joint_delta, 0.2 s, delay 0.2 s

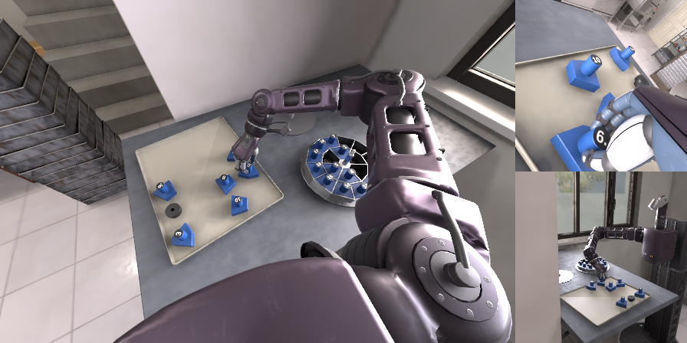R joints 91 45 -108 98 126 -62 -82, 423 -105 50, 0 0 -100, -48 87 0, 19, tips 13 23 104, 19 56 105, 5 55 105, -8 33 53, -18 33 48. Torso joints 625. Base. Head -20 57. Camera 117 -26 512, 51 -18 -84, -34 -94 0

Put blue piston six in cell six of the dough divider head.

R598575496557535471572485t500504499i500498499m500498499r500501498l500501498 B500500500
